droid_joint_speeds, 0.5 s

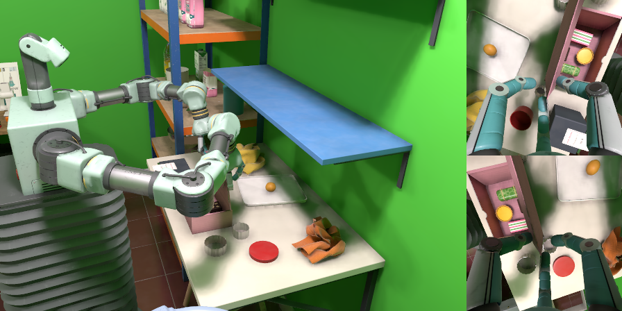R joints 83 45 -73 104 -126 102 -105, 539 -181 181, 19 26 -95, 66 -75 -7, 32, tips 0 -29 144, 18 11 142, -18 13 142. L joints 88 22 -81 92 -123 96 -99, 555 14 180, 15 -28 -95, -77 -64 7, 36, tips 0 30 145, 21 -12 144, -19 -14 144. Torso joints 365. Base. Camera 65 -1230 846, 38 81 -44, 91 -41 1

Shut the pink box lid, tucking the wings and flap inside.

[-0.31, 0.10, 0.33, 0.26, -0.05, -0.20, 0.50, 0.81, 0.000, -0.007, 0.005, 0.011, 0.007, 0.009, -0.010, 0.007, 0.010, -0.21, 0.13, 0.21, 0.31, -0.15, -0.18, 0.55, 0.73, 0.000, -0.005, 0.000, -0.005, 0.002, 0.000, 0.003, 0.003, -0.001, 0.000, 0.000, 0.000, 0.000]
